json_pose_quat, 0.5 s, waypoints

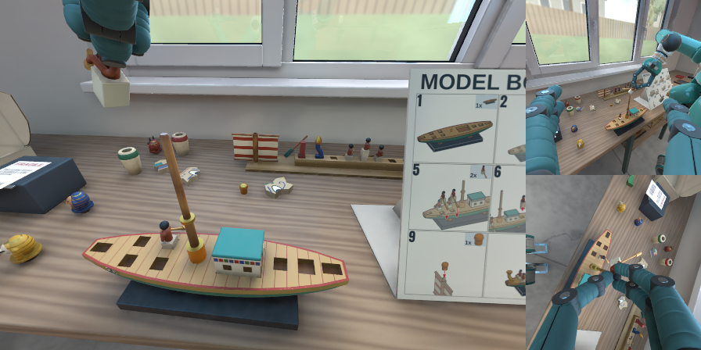R 344 0 301, 41 31 -86, 89 8 45, 0, tips 0 -9 146, 12 9 147, -12 6 147. L 278 355 432, 50 -86 -11, -86 -51 -1, 126, tips 0 75 145, 12 -74 147, -12 -74 147. Base. Head -20 33. Camera 192 -30 291, 79 -29 -54, -34 -94 0
{"right": {"position": [0.344, 0.000, 0.301], "rotation": [0.056, 0.629, 0.731, 0.257], "gripper": 0.000, "thumb": [0.000, -0.009, 0.146], "index": [0.012, 0.009, 0.147], "middle": [-0.012, 0.006, 0.147]}, "left": {"position": [0.278, 0.355, 0.432], "rotation": [0.329, 0.647, -0.372, 0.579], "gripper": 0.126, "thumb": [0.000, 0.075, 0.145], "index": [0.012, -0.074, 0.147], "middle": [-0.012, -0.074, 0.147]}, "base": [0.000, 0.000, 0.000], "head": [-0.348, 0.577]}

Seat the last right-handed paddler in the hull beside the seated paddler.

{"right": {"position": [0.381, 0.036, 0.245], "rotation": [-0.028, 0.813, 0.564, 0.140], "thumb": [0.000, -0.006, 0.145], "index": [0.012, 0.008, 0.146], "middle": [-0.012, 0.004, 0.146]}, "left": {"position": [0.278, 0.354, 0.432], "rotation": [0.328, 0.648, -0.372, 0.578]}}
